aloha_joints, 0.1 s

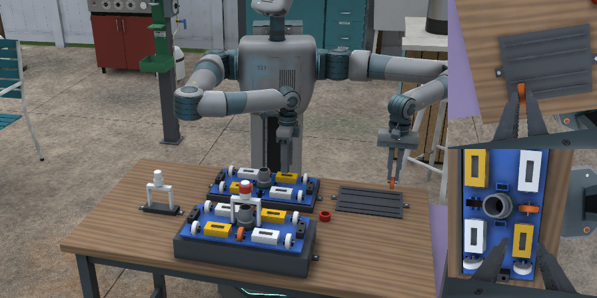R joints 90 10 -93 122 -92 87 36, 405 45 91, 0 0 -100, -97 24 0, 55. L joints 94 74 -98 124 88 -85 39, 466 409 88, 0 -1 -100, -18 -98 1, 13. Torso joints 653. Base. Camera 2129 25 994, -89 -11 -44, -10 99 -4
[1.638, 1.293, -1.710, 2.157, 1.543, -1.490, 0.680, 0.10, 1.574, 0.174, -1.625, 2.134, -1.605, 1.524, 0.630, 0.43, 0.653, 0.000, 0.000, 0.000]

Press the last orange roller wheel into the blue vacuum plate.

[1.688, 1.174, -1.676, 2.161, 1.610, -1.543, 0.799, 0.00, 1.665, 0.238, -1.535, 2.146, -1.469, 1.571, 0.771, 0.43, 0.653, 0.000, 0.000, 0.000]
